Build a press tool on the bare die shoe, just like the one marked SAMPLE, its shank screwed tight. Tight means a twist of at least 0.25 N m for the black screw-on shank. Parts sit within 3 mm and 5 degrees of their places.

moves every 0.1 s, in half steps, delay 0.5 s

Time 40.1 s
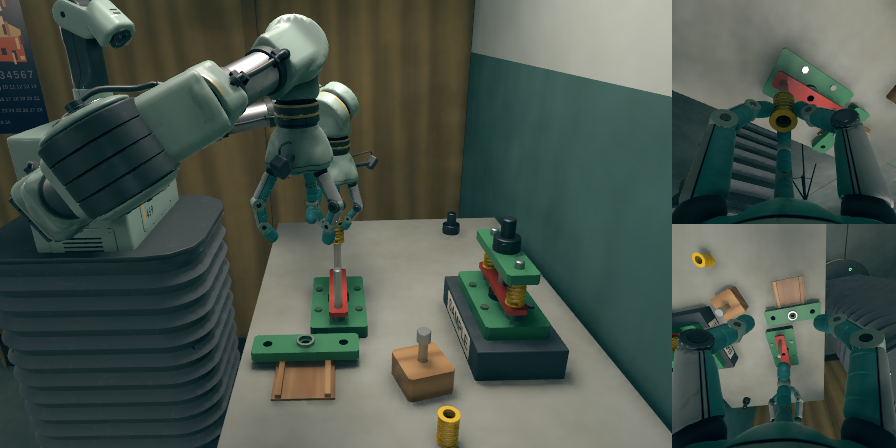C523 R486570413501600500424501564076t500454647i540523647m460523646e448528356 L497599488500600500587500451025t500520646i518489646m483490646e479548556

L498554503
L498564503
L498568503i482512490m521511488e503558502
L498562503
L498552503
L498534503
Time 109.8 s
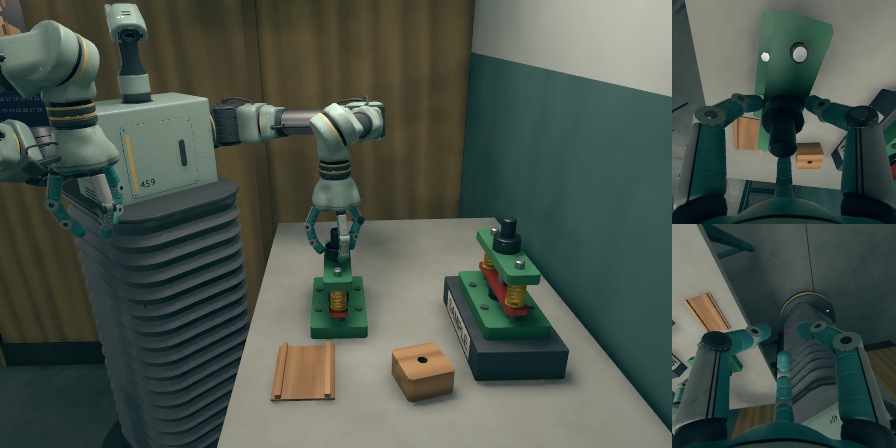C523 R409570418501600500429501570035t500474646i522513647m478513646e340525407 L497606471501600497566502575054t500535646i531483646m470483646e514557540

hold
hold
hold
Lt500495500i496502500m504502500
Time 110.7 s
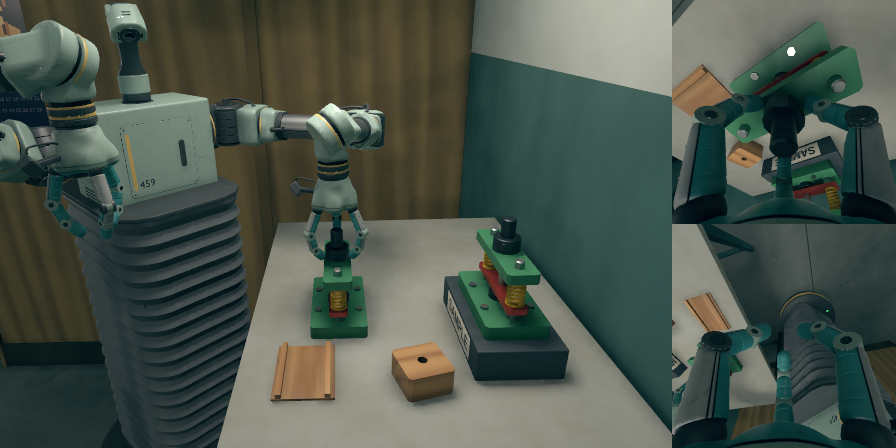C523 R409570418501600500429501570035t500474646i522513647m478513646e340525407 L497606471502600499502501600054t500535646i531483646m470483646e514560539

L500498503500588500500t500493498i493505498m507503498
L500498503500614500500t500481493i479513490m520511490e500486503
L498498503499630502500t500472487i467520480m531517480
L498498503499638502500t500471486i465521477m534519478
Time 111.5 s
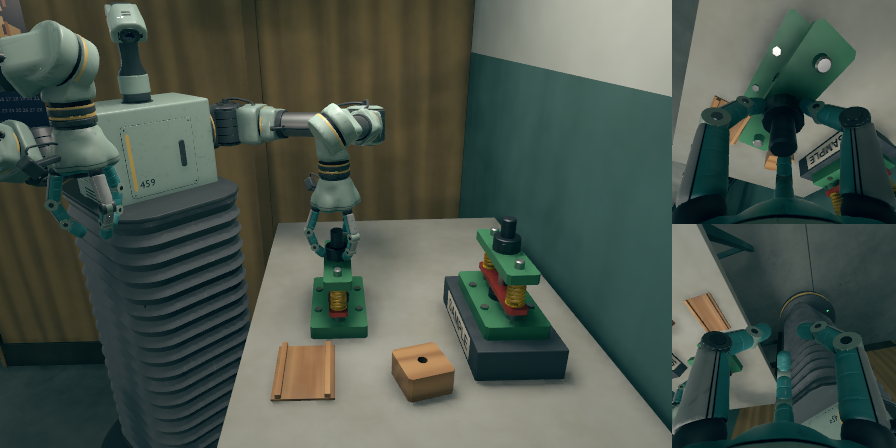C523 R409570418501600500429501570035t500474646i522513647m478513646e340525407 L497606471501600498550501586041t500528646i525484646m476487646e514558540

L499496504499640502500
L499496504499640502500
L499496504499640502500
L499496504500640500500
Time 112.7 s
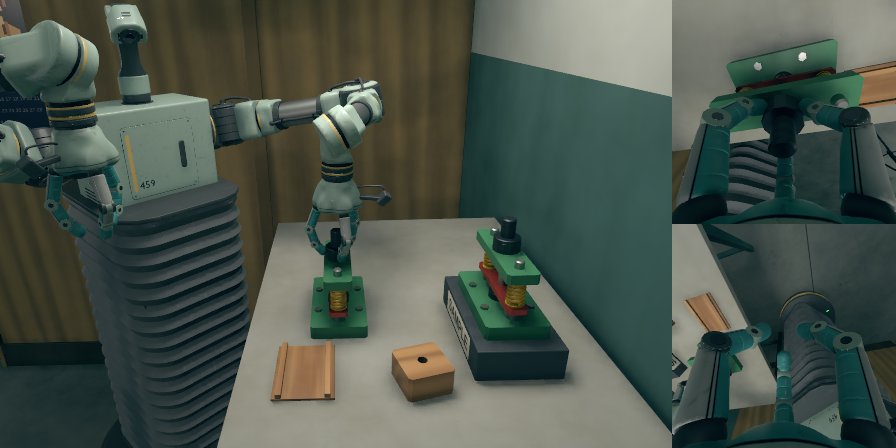C523 R409570418501600500429501570035t500474646i522513647m478513646e340525407 L497607471497600502523502403040t500528646i524484646m476487646e512545539

L500496503500640500500
L500496503500640500500
L500496503500640500500
L502496501500640500500
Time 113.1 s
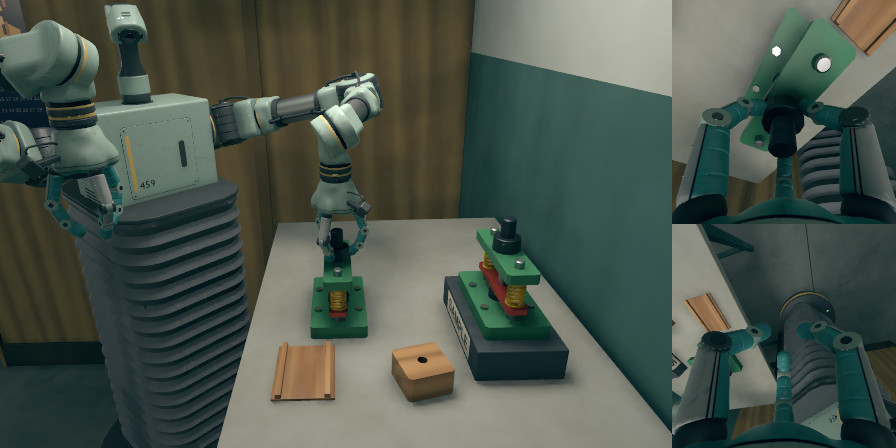C523 R409570418501600500429501570035t500474646i522513647m478513646e340525407 L497607471499600503447502415040t500527646i524484646m476487646e511541538

L502496501498640499500
L502496501498638499500
L502496501500626500500i467521478m534516479
L502496501500608500500
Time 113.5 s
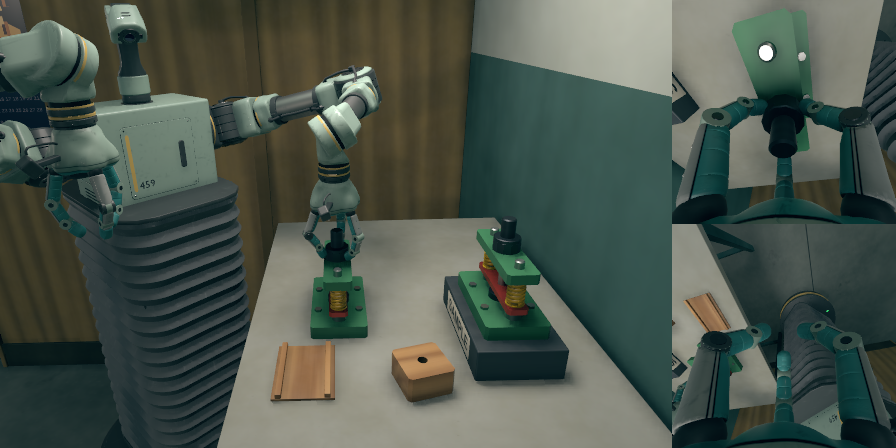C523 R409570418501600500429501570035t500474646i522513647m478513646e340525407 L497607471501600503402501478040t500528646i524484646m476487646e510538538

L500496500500574500500
hold
hold
hold
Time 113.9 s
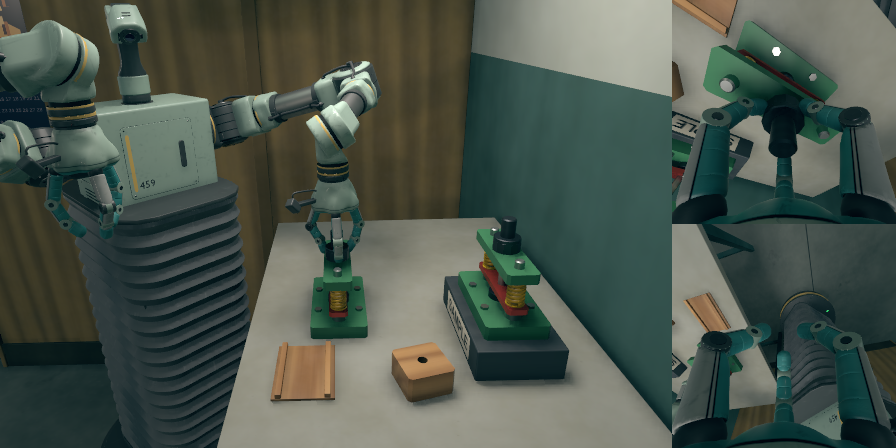C523 R409570418501600500429501570035t500474646i522513647m478513646e340525407 L497607471502600501416501554040t500528646i524484646m476487646e510535539

hold
hold
L500496500498500499500t500485495i481511492m519509492
Lt500501500i499500500m501500500
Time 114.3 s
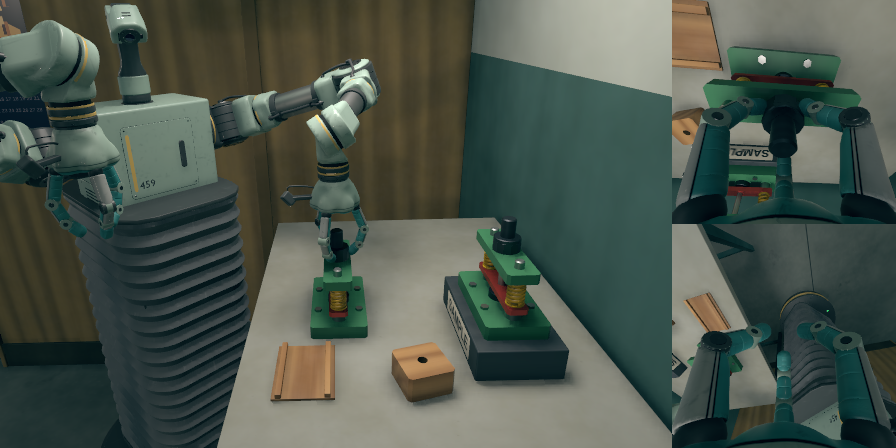C523 R409570418501600500429501570035t500474646i522513647m478513646e340525407 L497607471502600500443501582040t500528646i524485646m476487646e509534539

L499494502t500501500i501499500m499499500
L499494502500496500500t500502500i502499500m498499500
L499496502500474500500t500502500i502498500m498498500
L499496502500444500500t500503500i502498500m498498500
L499498502500410500500i502499500
L499498502500384500500m498499500
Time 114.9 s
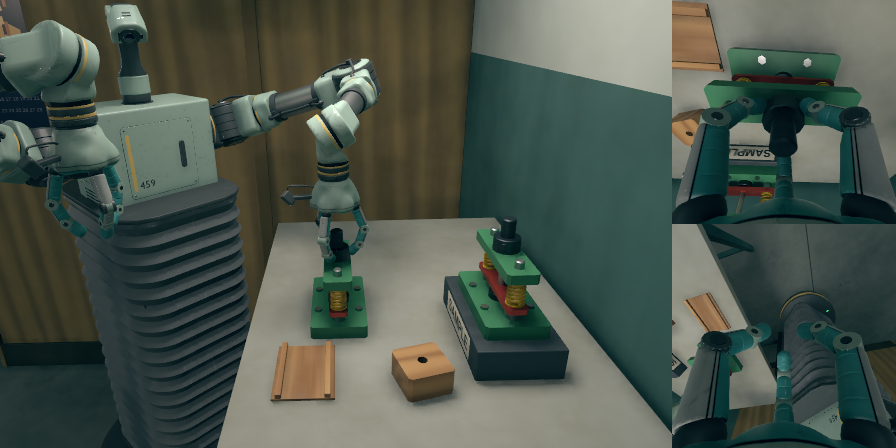C523 R409570418501600500429501570035t500474646i522513647m478513646e340525407 L497607471502600500444501583043t500530646i526484647m475486646e509534539

L499498502500370500500t500501500i501500500m498499500
L500498503500364500500t500501500i501500500
L499498504501362498500
L500498503500362500500t500501500m499499500
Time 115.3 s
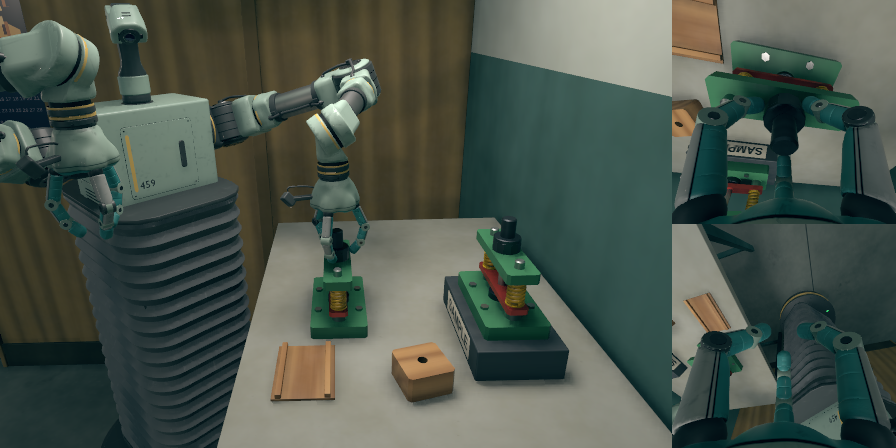C523 R409570418501600500429501570035t500474646i522513647m478513646e340525407 L497606471502600500430501572049t500533647i528482647m473484646e509534539

L498498503500360500500e508528496
L500498503500360500500i501500500
L500498503500360500500
L500498503500360500500
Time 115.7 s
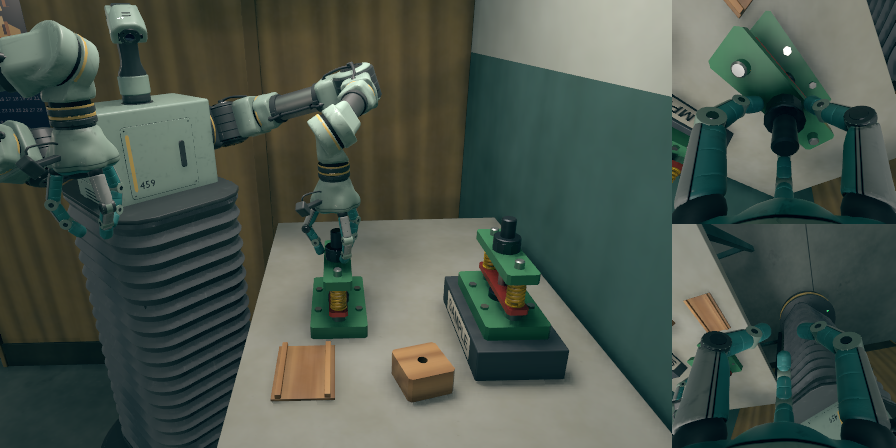C523 R409570418501600500429501570035t500474646i522513647m478513646e340525407 L497606471501600502400501507052t500534647i529482647m471483646e510536538

L500498503500360500500
L499498504501360498500
L498498503501362498500
L498498503500362500500
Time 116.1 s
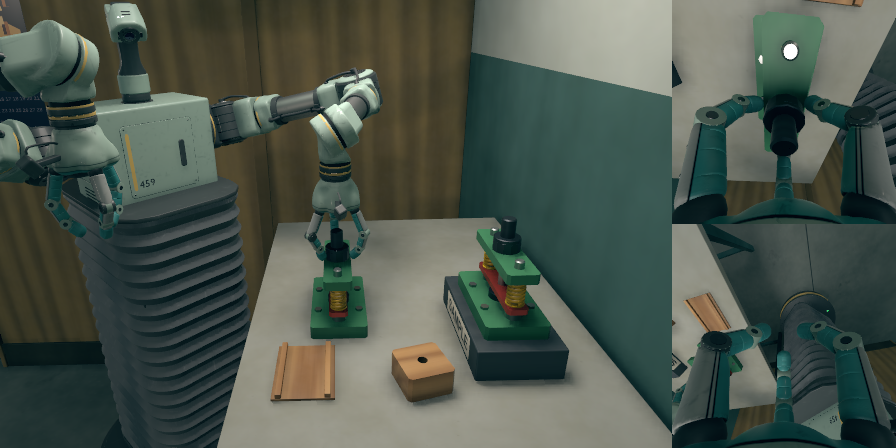C523 R409570418501600500429501570035t500474646i522513647m478513646e340524407 L497606471499600503425501434054t500535647i530482647m470482646e511539538

L499498502500362500500
L500496503500360500500
L499498504500360500500
L499498504500360500500
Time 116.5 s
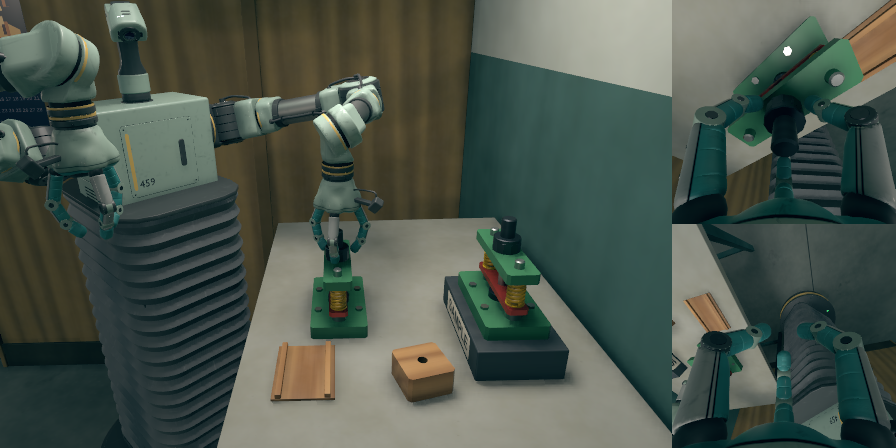C523 R409570418501600500429501570035t500474646i522513647m478513646e340524407 L497606471498600502494502400054t500535647i530482647m470482646e512543539

L498498503500360500500
L499498502500360500500
L499498502500360500500
L499498502500362500500
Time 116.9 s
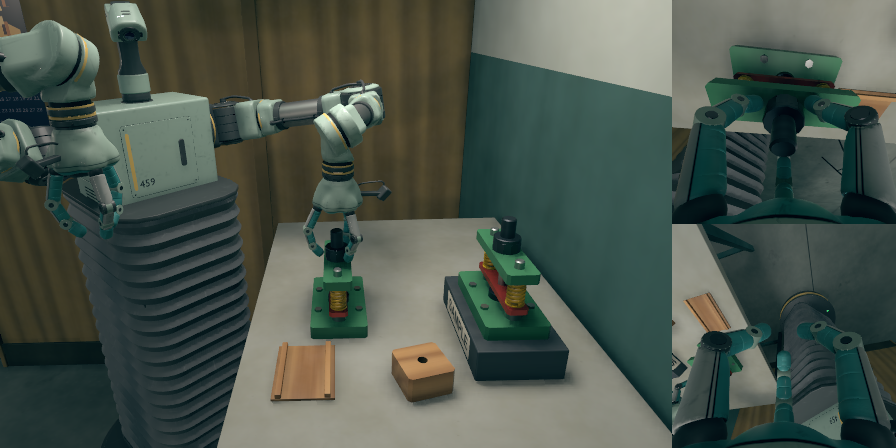C523 R409570418501600500429501570035t500474646i522513647m478513646e340524407 L497606471497600500567502426054t500535647i530482647m470482646e513547540

L498498503500362500500
L498498503500362500500
L498498503500360500500
L499498502500362500500
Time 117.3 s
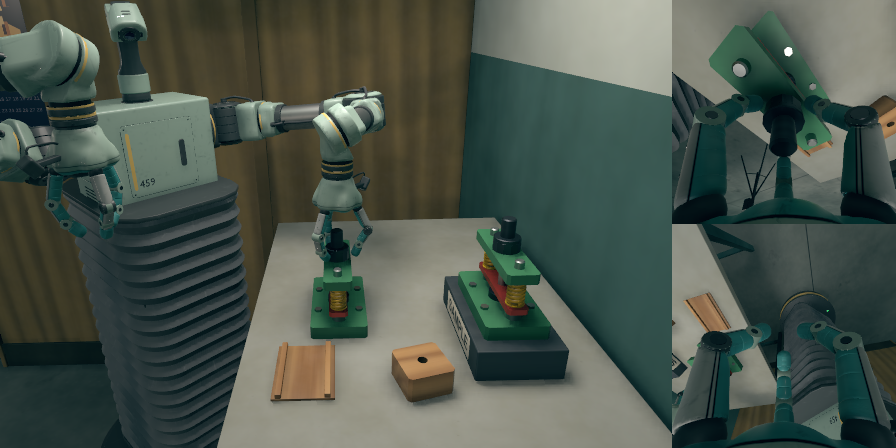C523 R409570418501600500429501570035t500474646i522513647m478513646e340524407 L497606471498600498600502496054t500535647i530482647m470482646e514551541

L499496502500374500500
L499498502500392500500
L499498502500428500500
L499498502500460500500
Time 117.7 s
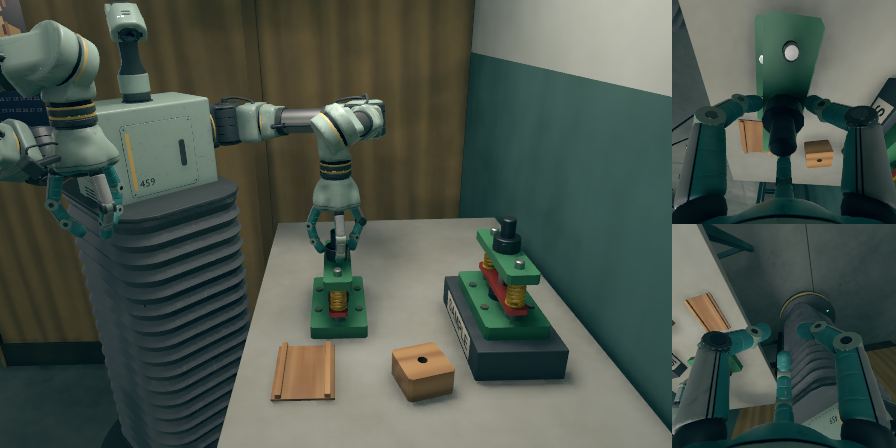C523 R409570418501600500429501570035t500474646i522513647m478513646e340524407 L497606471500600497574502568054t500535647i530482647m470482646e514555541

hold
hold
hold
hold
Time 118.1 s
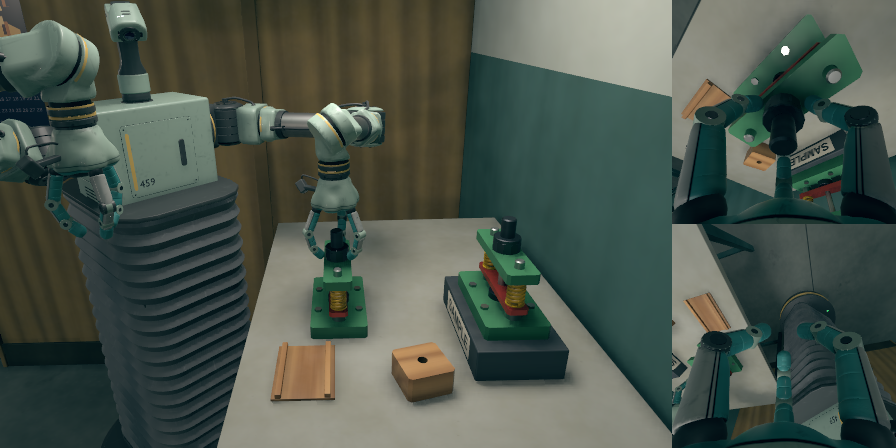C523 R409570418501600500429501570035t500474646i522513647m478513646e340524407 L497606471502600498513502599054t500535647i530482647m470482646e514559539

L498498503500502500500t500495500i496503500m504502500
hold
Lt500495500i496503500m504502500
L500496503500504500500t500498500i495503500m504502500
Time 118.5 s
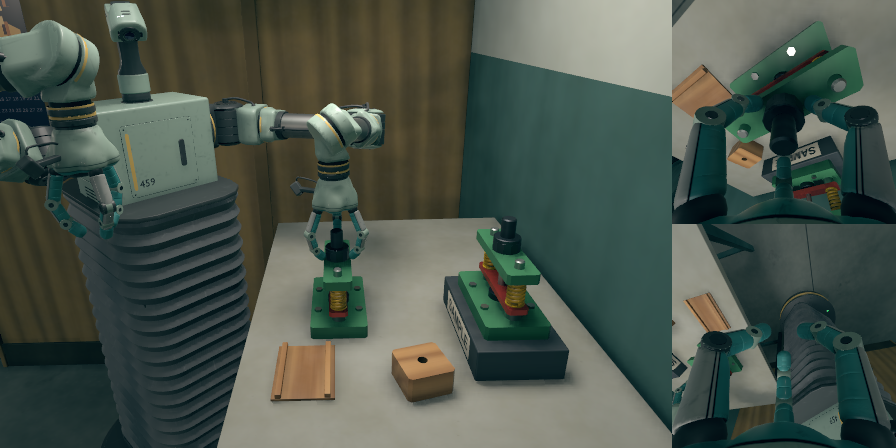C523 R409570418501600500429501570035t500474646i522513647m478513646e340524407 L497606471502600498502502600054t500535647i530482647m470482646e514560539

L500496503500526500500t500501500i499500500m504503500
L500498503500554500500t500489496i487508494m512507495
L500498503500588500500t500478491i474516486m525514487
L499498504500614500500t500470486i465522477m534518479e500486503
L499496504500630500500
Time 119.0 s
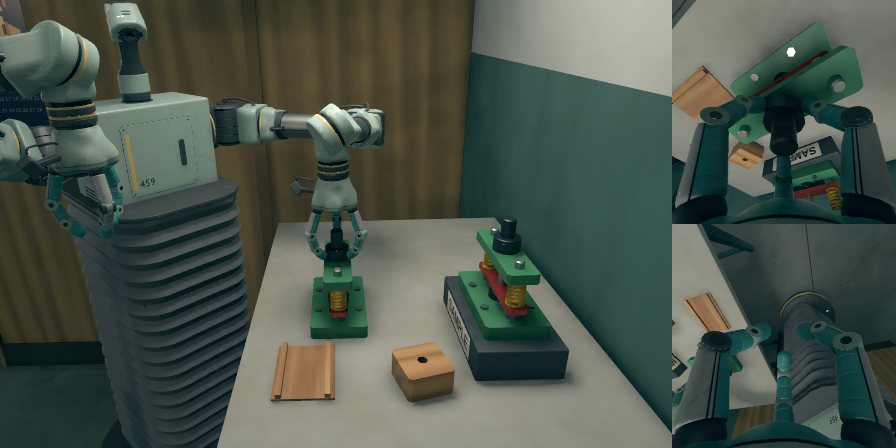C523 R409570418501600500429501570035t500474646i522513647m478513646e340524407 L497606471502600499503501600046t500531647i527484647m473484646e514560539

L500496503497638500500t500473487i467522478
L500496503499640502500i468523478
L499496502500640500500m533517480
L499496502500640500500
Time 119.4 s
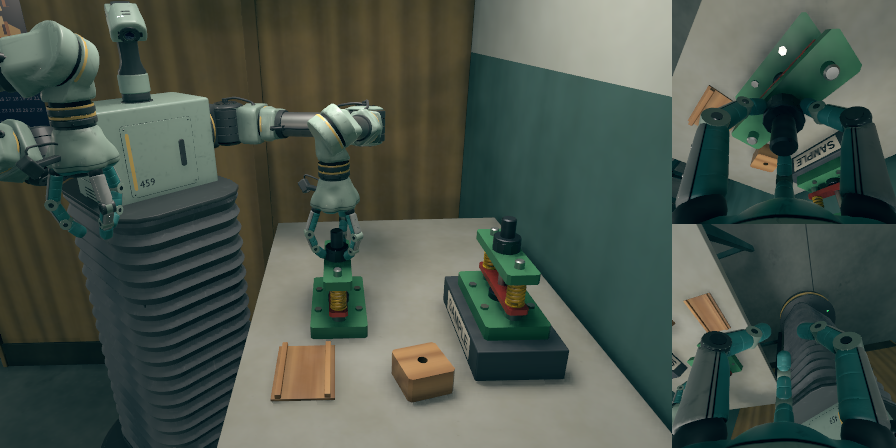C523 R409570418501600500429500570035t500474646i522513647m478513646e340524407 L497607471501600498535501594041t500529646i525484646m475487646e514558539

L499496502500640500500
L500496503499640502500
L500496503499640502500i468524478m534516480
L500496503499640502500
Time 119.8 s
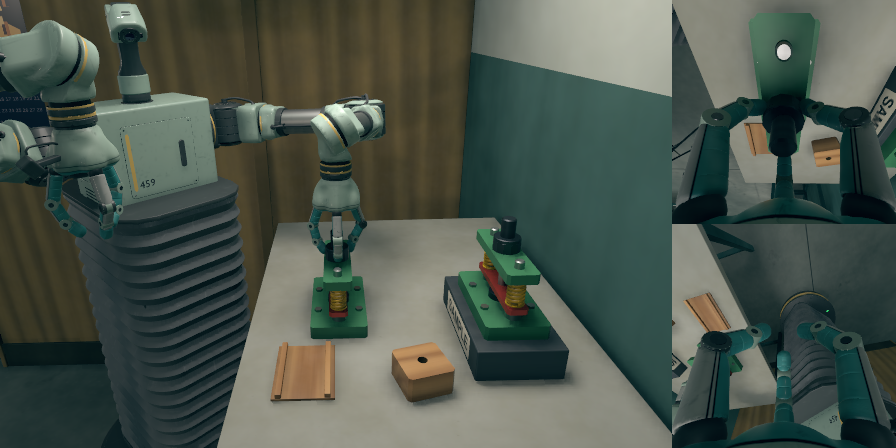C523 R409570418501600500429501570035t500474646i522513647m478513646e340525407 L497607471499600498590502543041t500527646i524484646m475487646e514555541

L499496504500640500500
L499496504498640499500
L500496503498640499500
L500496503500640500500
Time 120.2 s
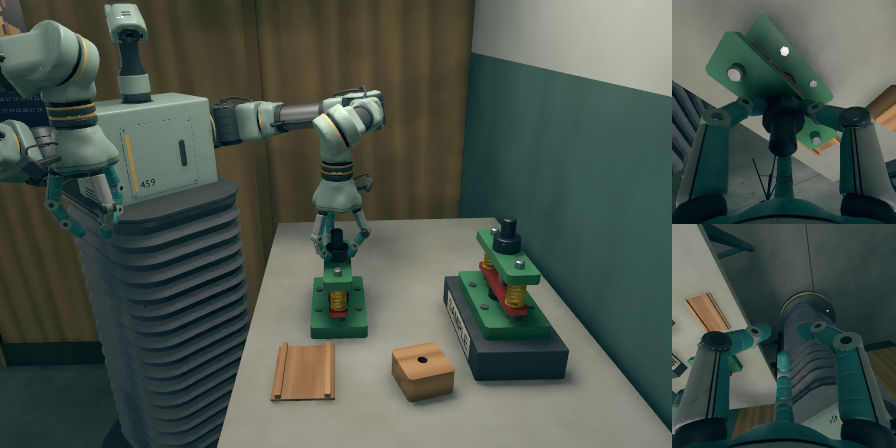C523 R409570418501600500429501570035t500474646i522513647m478513646e340525407 L497607471498600499594502465041t500528646i524484646m475487646e513550540

L500496503500640500500i469525478m534516479
L500496503500640500500
L500496503500640500500
L500496503500640500500
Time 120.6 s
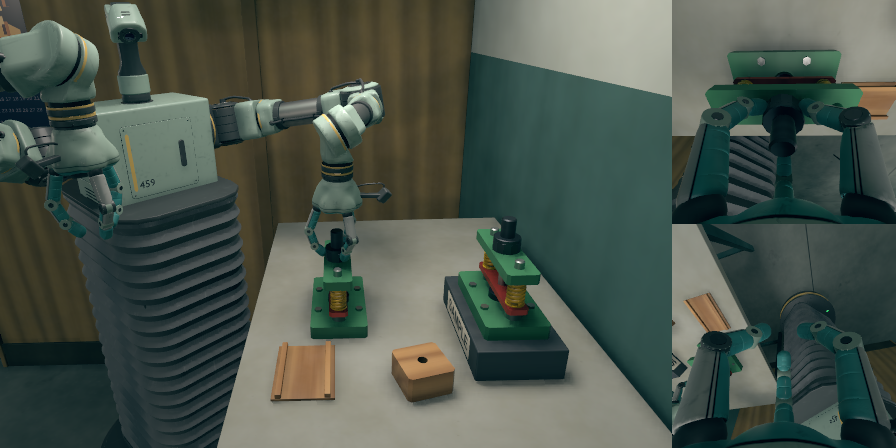C523 R409570418501600500429501570035t500474646i522513647m478513646e340525407 L497607471497600501541502409041t500528646i524484646m476486646e513546540

L500496503500640500500
L500496503500640500500
L502496501500640500500
L502496501500640500500
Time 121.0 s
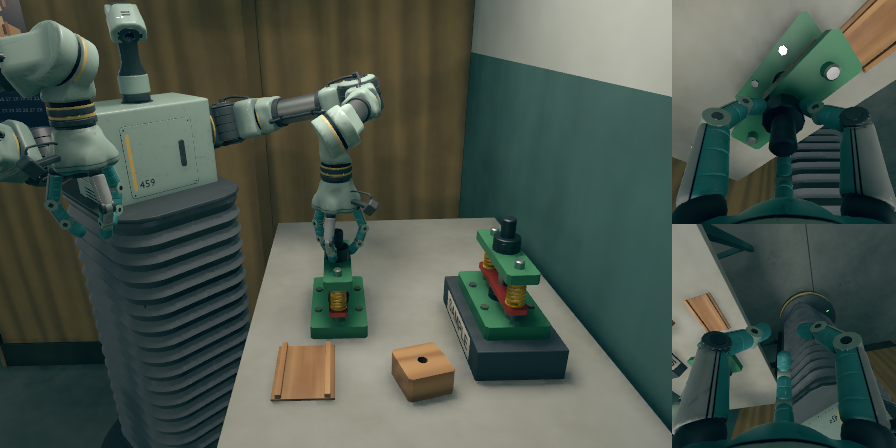C523 R409570418501600500429501570035t500474646i522513647m478513646e340525407 L497607471499600502463502407040t500528646i525485646m476486646e511542539

L502496501500640500500
L500496503500640500500
L499496502500638500500m533515480
L499496502498626499500
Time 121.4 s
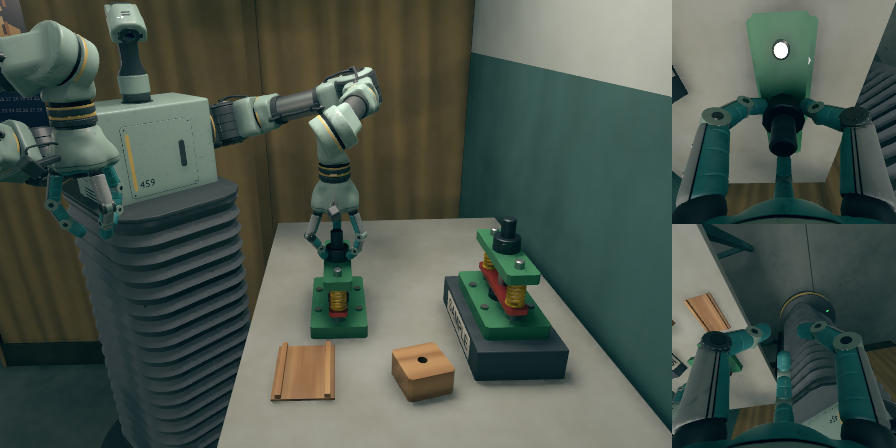C523 R409570418501600500429501570035t500474646i522513647m478513646e340525407 L497607471500600503408501461040t500528646i525485646m476486646e510538538

L499496502498608499500
L499496502500574500500
hold
hold
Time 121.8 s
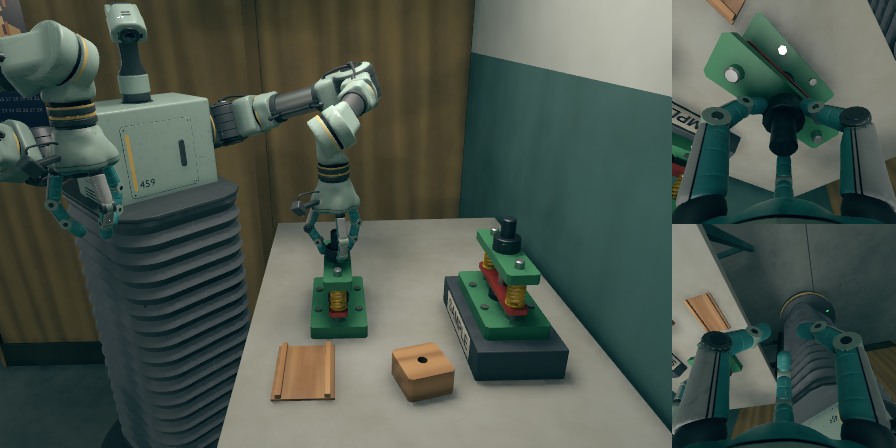C523 R409570418501600500429501570035t500474646i522513647m478513646e340525407 L497607471502600502407501538040t500528646i525485646m476486646e510536538

hold
hold
hold
Lt500486494i482514491m518508492
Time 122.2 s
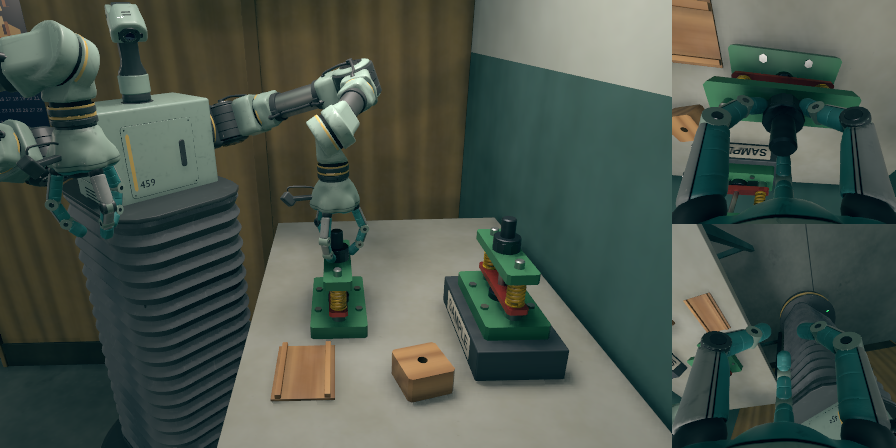C523 R409570418501600500429501570035t500474646i522513647m478513646e340525407 L497607471502600500442501582040t500528646i525485646m477486646e509534539

L499496502498502499500t500499500i499500500m501500500
Lt500501500i501499500m499499500
L499496502500496500500t500502500i502499500m498498500
L499498502500472500500t500503500i503499500m498498500
L499498502500444500500m498499500
L499498502500410500500
L499498502500386500500
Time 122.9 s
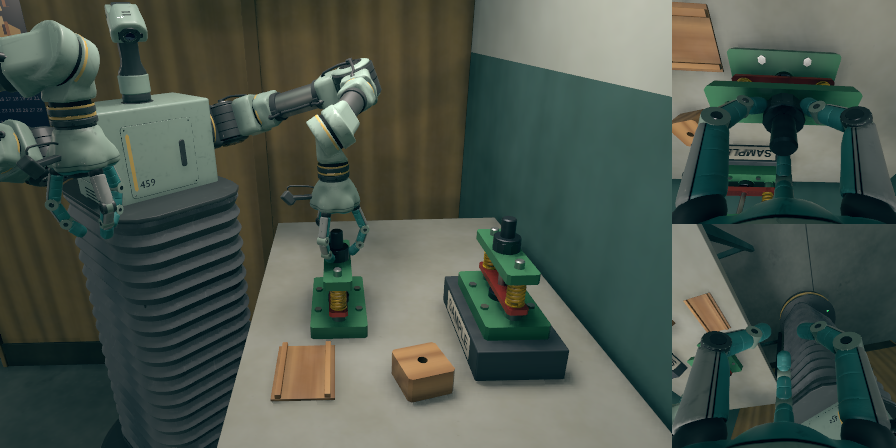C523 R409570418501600500429501570035t500474646i522513647m478513646e340525407 L497607471503600500446501584043t500530646i526484647m475486646e509534539

L499498504500370500500t500501500m498499500
L499498504500364500500m498499500
L499498504500360500500t500501500i501499500m498499500
L500498503500360500500t500501500
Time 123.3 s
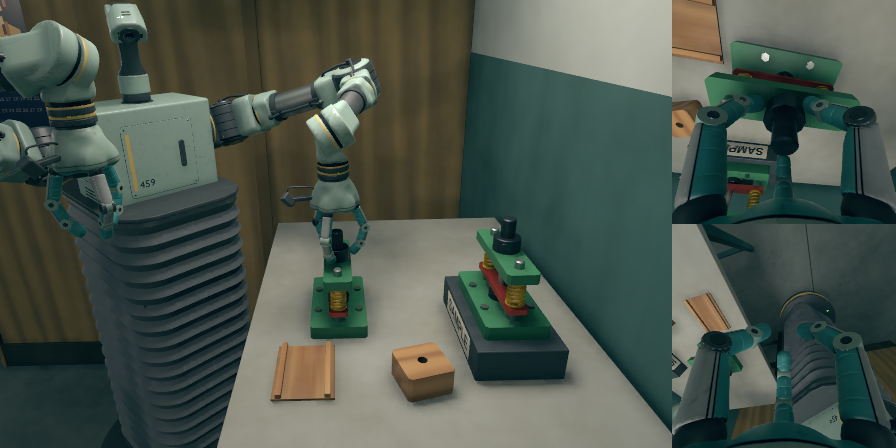C523 R409570418501600500429501570035t500474646i522513647m478513646e340525407 L497607471503600500431502573049t500533646i529483647m473484646e509534539

L499498502500360500500
L500498503500360500500e507528497
L499498502500360500500
L500498503500360500500m499500500
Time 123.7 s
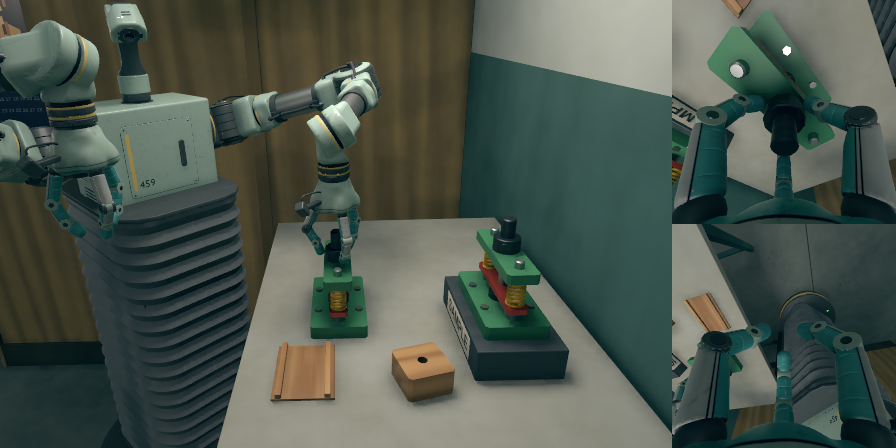C523 R409570418501600500429501570035t500474646i522513647m478513646e340525407 L497607471502600502400501509052t500534646i530483647m471483646e510536538

L500498503500362500500
L499498504500362500500
L499498504501360498500
L498498503501360498500
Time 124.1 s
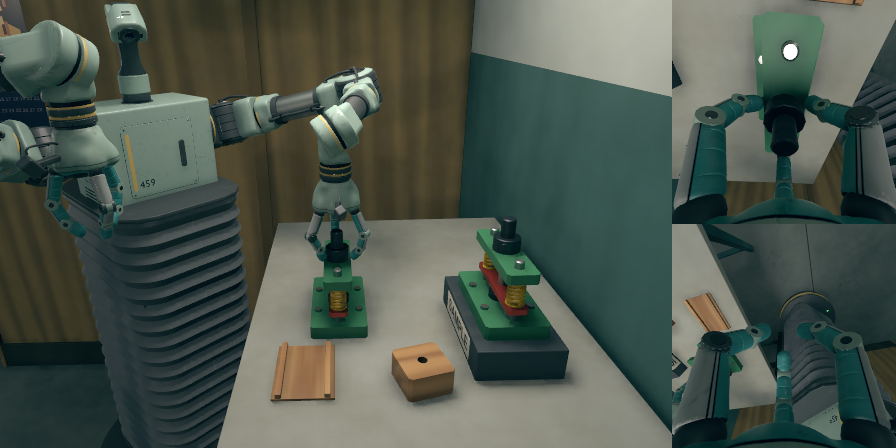C523 R409570418501600500429501570035t500474646i522513647m478513646e340525407 L497607471499600503424501435054t500535646i530482647m470482646e510538538

L499498502500360500500
L499498502500360500500
L500496503500360500500
L499498504500360500500
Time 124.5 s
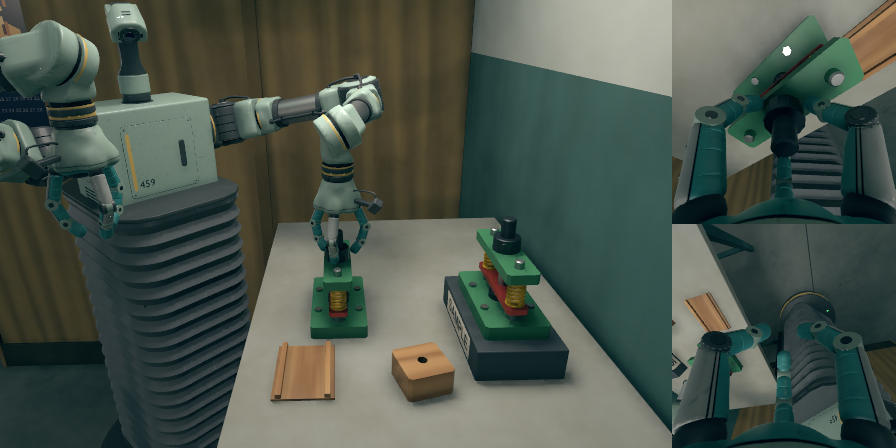C523 R409570418501600500429501570035t500474646i522513647m478513646e340525407 L497607471498600502493501400054t500535646i530482647m470482646e512543539

L499498504500362500500
L498498503500362500500
L499498502500360500500
L499498502500360500500
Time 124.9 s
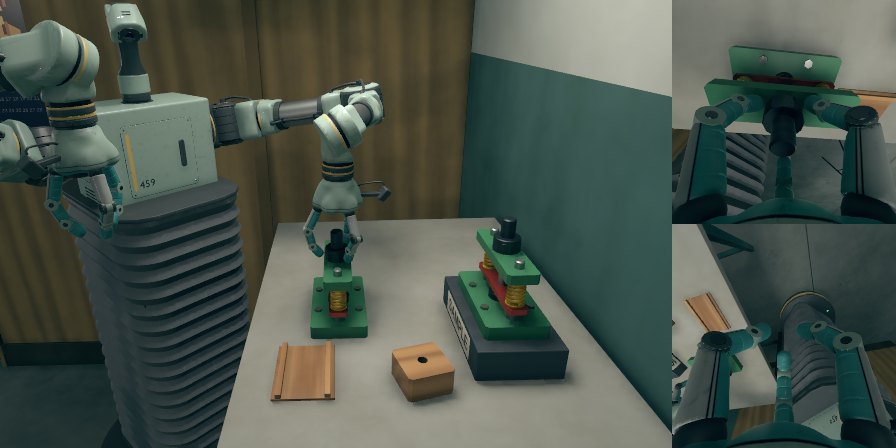C523 R409570418501600500429501570035t500474646i522513647m478513646e340525407 L497607471497600500566502425054t500535646i530482647m470482646e513546540

L499498502500360500500e500534490
L498498503500360500500
L498498503500360500500
L498496503500364500500
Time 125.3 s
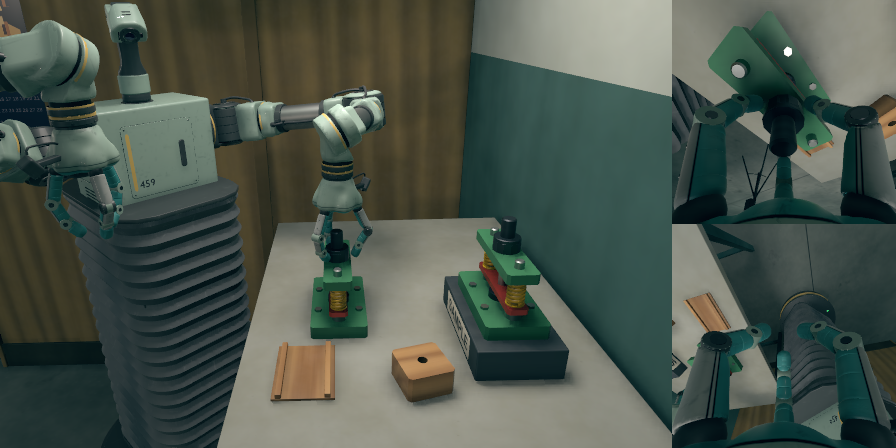C523 R409570418501600500429501570035t500474646i522513647m478513646e340525407 L497607471498600498600502494054t500535646i530482647m470482646e514550541

L499496502500374500500
L499498502500392500500
L499498502500426500500
hold
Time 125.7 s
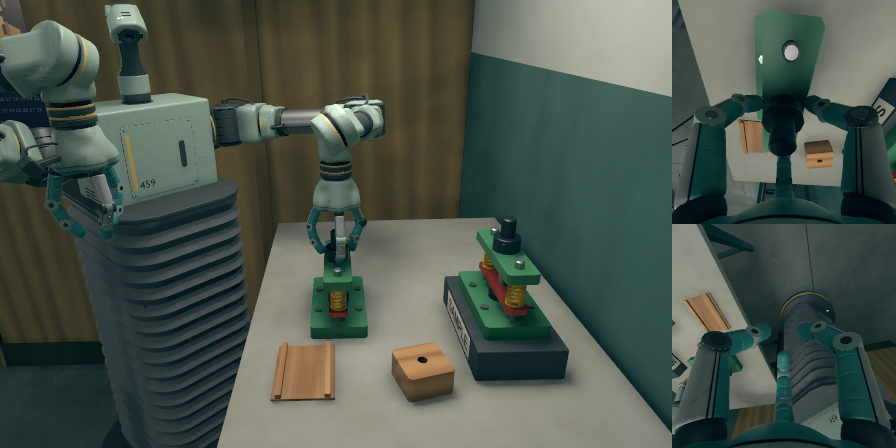C523 R409570418501600500429501570035t500474646i522513647m478513646e340525407 L497607471500600497574502568054t500535646i530482647m470482646e514555541

hold
hold
hold
hold
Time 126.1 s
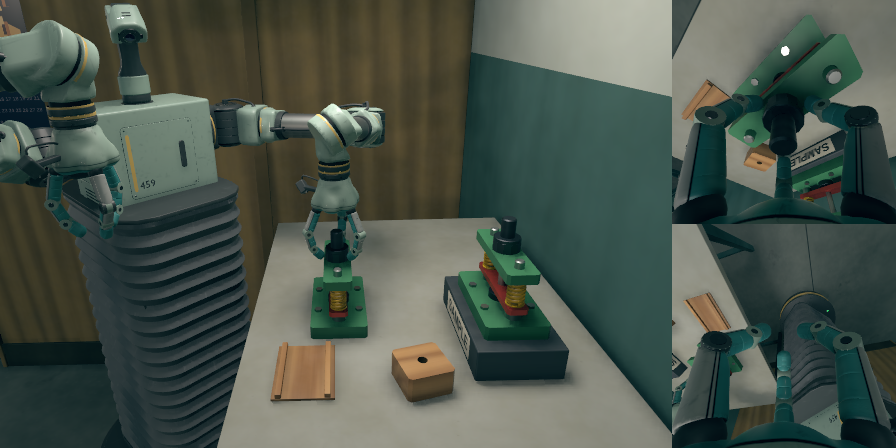C523 R409570418501600500429501570035t500474646i522513647m478513646e340525407 L497607471502600498514502599054t500535646i530482647m470482646e514559539

Lt500496500i496503500m504502500
hold
Lt500496500i496503500
L499498502500504500500t500496500i495502500m504502500
L499498502500526500500t500496500i495502500m504502500
L500498503500554500500t500501500i500500499
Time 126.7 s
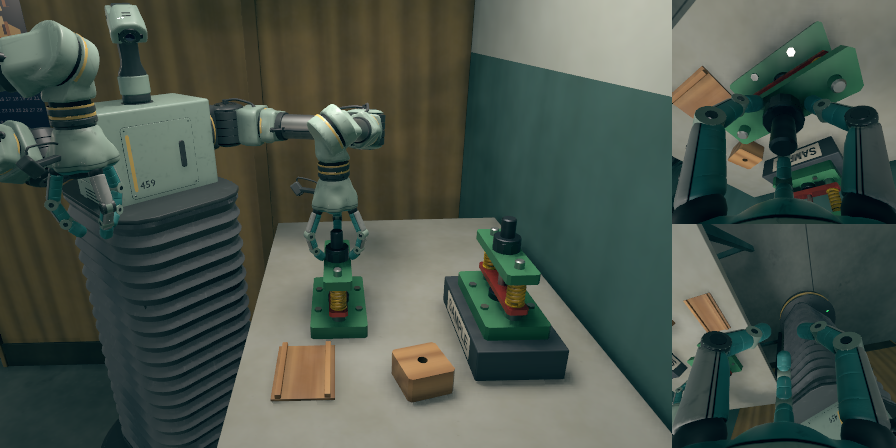C523 R409570418501600500429501570035t500474646i522513647m478513646e340525407 L497607471502600498503502600054t500535646i530482647m470482646e514560539

L500498503498588499500t500494498i492505497m507504498
L500498503500614500500t500482493i479514489m520511490
L499498504500630500500t500473487i467520480m531517481
L500496503500638500500t500472486i466522477m533518479
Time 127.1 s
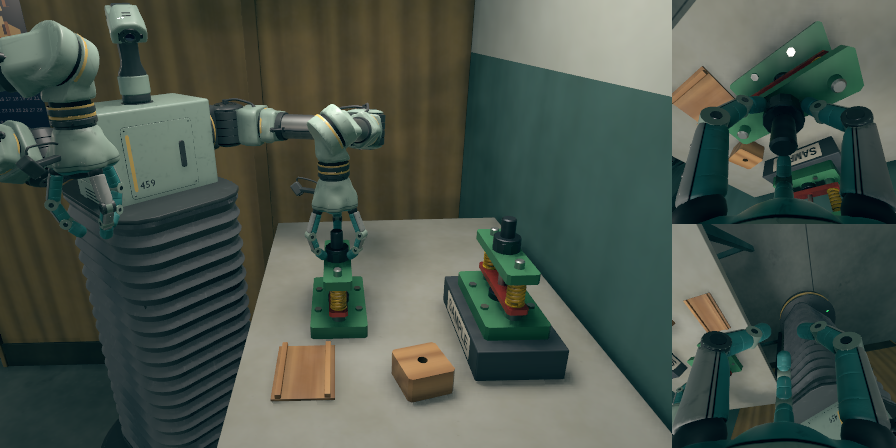C523 R409570418501600500429501570035t500474646i522513647m478513646e340525407 L497607471502600498504502600045t500530646i527485647m474485646e514560539

L500496503500640500500
L499496502498640499500
L499496502498640499500
L500496503500640500500
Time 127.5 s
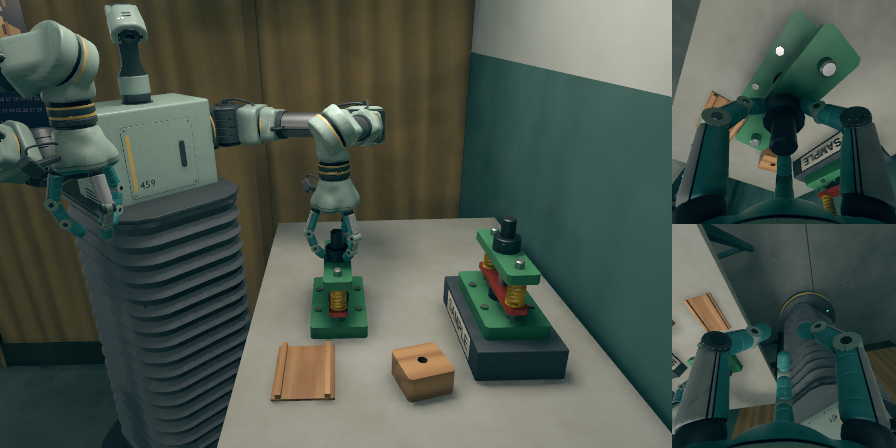C523 R409570418501600500429501570035t500474646i522513647m478513646e340525407 L497607471501600498544502590041t500529646i525485646m475486646e514558540

L500496503500640500500
L500496503500640500500
L500496503500638500500i468523478m533517479
L500496503500638500500
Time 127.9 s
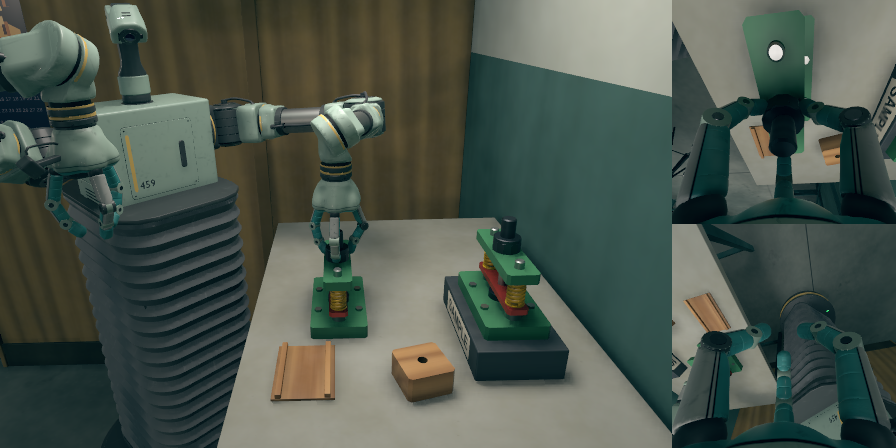C523 R409570418501600500429501570035t500474646i522513647m478513646e340525407 L497607471499600498594501533040t500527646i524485646m476486646e514553541

L500496503499640502500
L500496503499640502500
L500496503500640500500
L500496503498640499500
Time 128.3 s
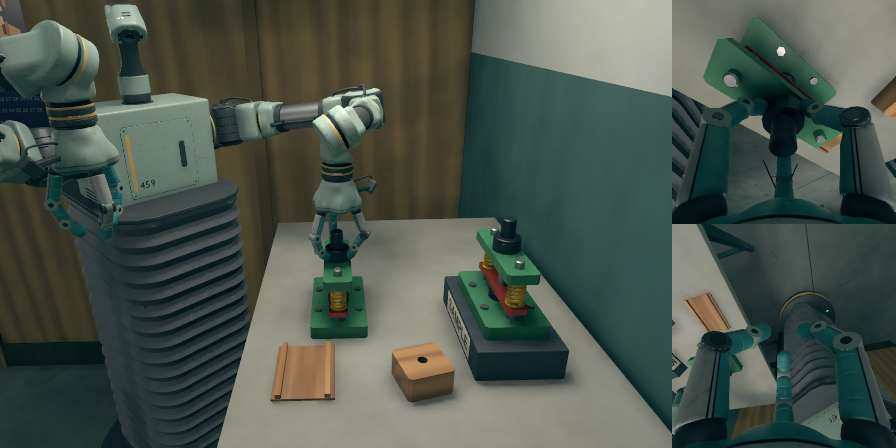C523 R409570418501600500429501570035t500474646i522513647m478513646e340525407 L497607471498600499590502456040t500527645i524485646m476486646e513548540

L500496503500640500500
L500496503500640500500
L500496503500640500500
L500496503499640502500
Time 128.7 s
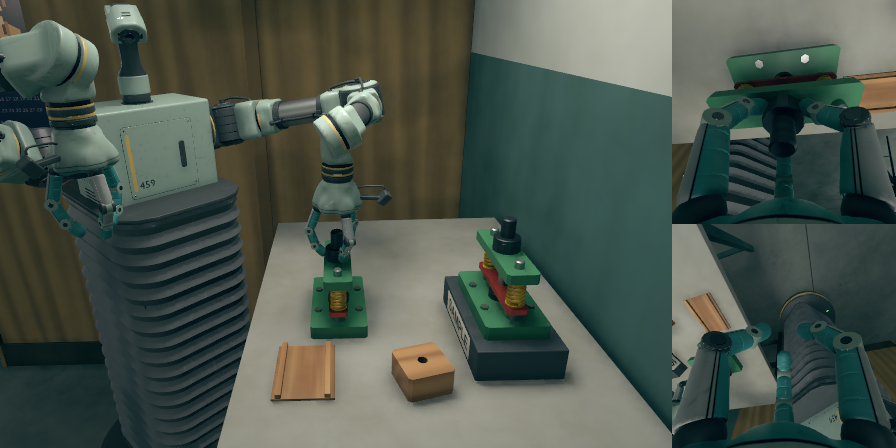C523 R409570418501600500429501570035t500474646i522513647m478513646e340525407 L497607471497600501532502405040t500527645i524485646m476486646e512544539

L500496503500640500500
L500496503500640500500
L500496503500640500500i468524478m533517479
L500496503500640500500
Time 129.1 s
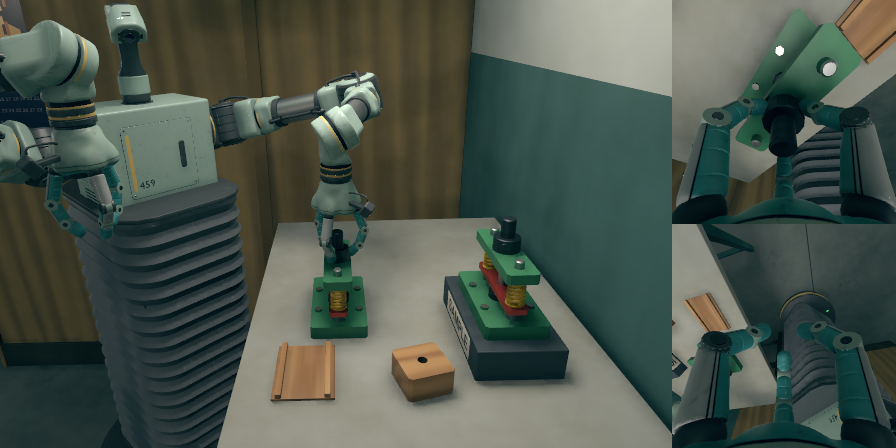C523 R409570418501600500429501570035t500474646i522513647m478513646e340525407 L497607471499600503454502411040t500527645i524485646m476486646e511541538

L500496503500640500500
L499496502500638500500
L499496502500626500500
L499496502500608500500
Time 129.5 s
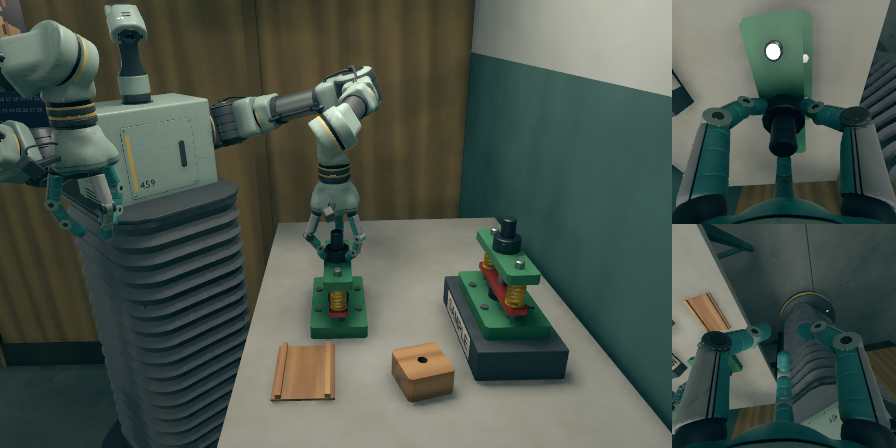C523 R409570418501600500429501570035t500474646i522513647m478513646e340525407 L497607471501600503405502470040t500528646i524485646m476486646e510537538

L499496502500572500500
L499496502500540500500
hold
hold
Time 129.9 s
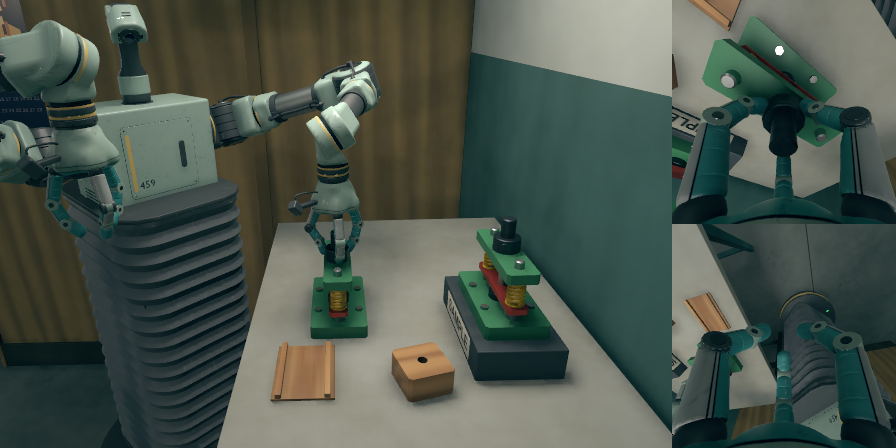C523 R409570418501600500429501570035t500474646i522513647m478513646e340525407 L497607471502600501412502547040t500528646i525486646m477486645e509535538

hold
hold
Lt500486495i482513492m518509492
Lt500499500i499500500m501500500
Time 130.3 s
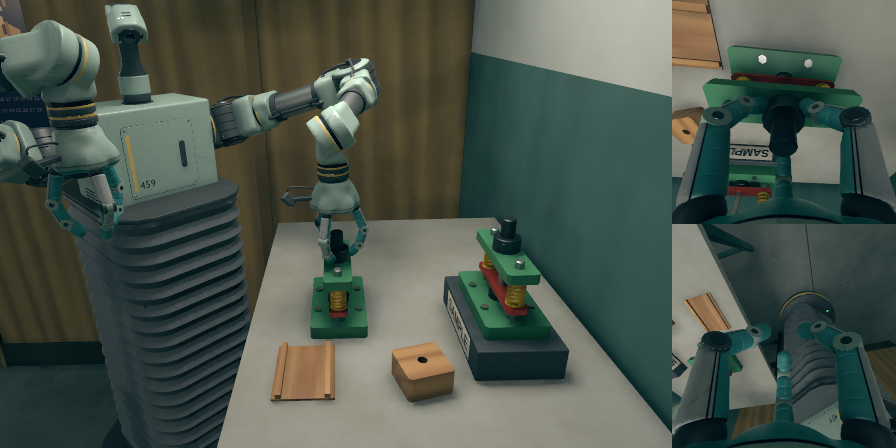C523 R409570418501600500429501570035t500474646i522513647m478513646e340525407 L497607471503600500443502582040t500528646i525486646m477486645e509534539

Lt500501500i501499500m499499500
L499496502500496500500t500502500i502499500m498499500
L499498502500474500500t500503500i502499500m497498500
L499498502500444500500i502499500
L499498502500410500500
L499498502500386500500t500501500i502499500m498499500
L499498504500370500500t500501500m498499500
